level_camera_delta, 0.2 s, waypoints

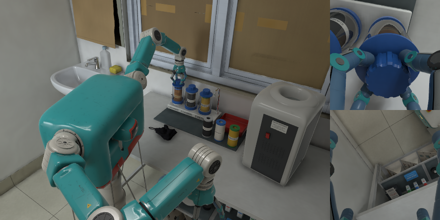R 103 699 513, 0 100 0, 33 0 95, 126, tips 0 -73 123, 72 0 123, 0 72 123, -72 0 123. L 94 811 1609, 1 100 0, -94 1 -35, 41, tips 0 30 122, 25 0 122, 0 -24 122, -29 0 122. Base. Camera 1020, 0 54 84, 100 0 0

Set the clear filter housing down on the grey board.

R499500500500500500500 L496497503500473500485t500473487i465500478m497536476r539500475 B500500500
